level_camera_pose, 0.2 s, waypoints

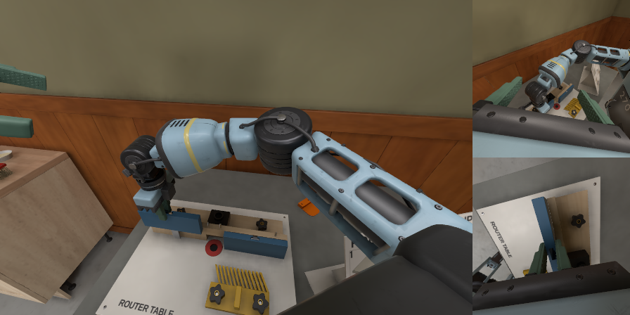R -211 432 331, 0 100 0, 16 0 99, 17. L -262 67 220, 74 40 53, 49 21 -84, 110. Base. Camera 593, 0 57 82, 100 0 0
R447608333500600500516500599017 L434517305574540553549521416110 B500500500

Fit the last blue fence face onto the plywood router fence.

R447609333500600500516500599008 L435517305
